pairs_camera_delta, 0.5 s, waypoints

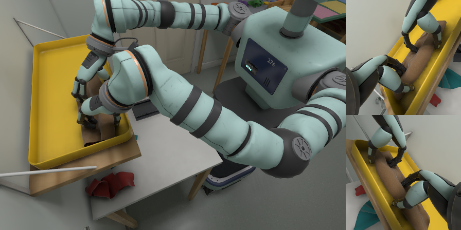R -202 -53 471, -2 66 75, -70 53 -48, 45, tips 13 12 105, 18 67 105, 4 73 104. L -165 18 419, -8 53 84, 100 0 10, 39, tips 13 -14 105, 18 -65 106, 3 -66 105. Base. Camera 709, 3 -59 -80

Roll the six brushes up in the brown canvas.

R: position x=-3 y=+2 z=+1 rotation rx=+1.3 ry=+0.9 rz=-0.7 grip=-6 thumb thumb_x=+0 thumb_y=+7 thumb_z=-1 index index_x=+0 index_y=-4 index_z=+0 middle middle_x=-1 middle_y=-2 middle_z=+1 | L: position x=-2 y=+0 z=-1 rotation rx=+0.1 ry=+1.2 rz=-0.9 grip=+1 thumb thumb_x=+0 thumb_y=+1 thumb_z=+0 index index_x=+0 index_y=+0 index_z=+0 middle middle_x=+0 middle_y=-1 middle_z=+0 | base forward=+0 left=+0 turn_left=+0.0
